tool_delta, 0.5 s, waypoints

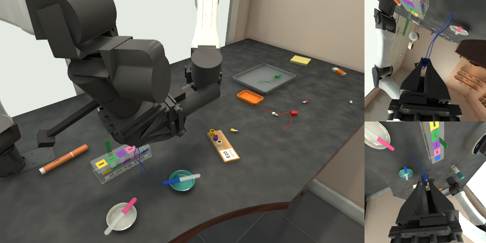R -106 301 336, 24 86 46, -56 -26 79, 23. L -92 326 354, -82 20 -54, 57 24 -78, 13. Camera 447, 0 61 79, 100 0 0

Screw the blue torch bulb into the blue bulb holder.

R500499501500500382500 L500500500500500500490
